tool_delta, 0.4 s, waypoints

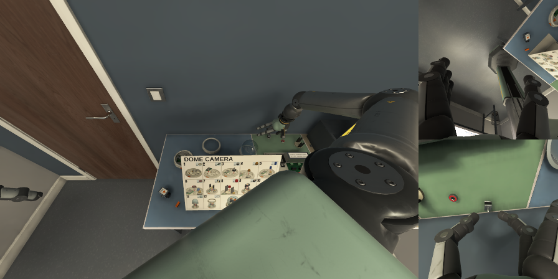R 413 674 591, 2 97 24, -100 1 5, 33, tips 0 -26 145, 23 102 129, 0 25 147, -23 102 129. L -427 291 49, 0 100 0, 86 0 52, 126, tips 0 76 145, 23 -74 147, 0 -74 147, -23 -74 147. Base. Camera 758, 0 78 62, 100 0 0

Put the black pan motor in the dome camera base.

R502501511500499499500t500500500i500500500m500500500r500500500 L500499500500500500500 B500500500
